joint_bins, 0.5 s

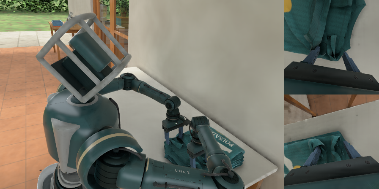R joints 81 35 -86 99 -107 97 152, 487 -171 96, 11 -18 -98, -99 -2 -10, 75. L joints 86 23 -93 92 84 -76 -19, 485 25 93, 10 -14 -98, -100 -1 -10, 75. Torso joints 365. Base. Camera -84 -600 757, 44 78 -45, 88 -47 6

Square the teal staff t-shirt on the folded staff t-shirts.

122 143 133 152 141 127 128 168 126 128 128 145 132 115 146 180 129 128 128 128
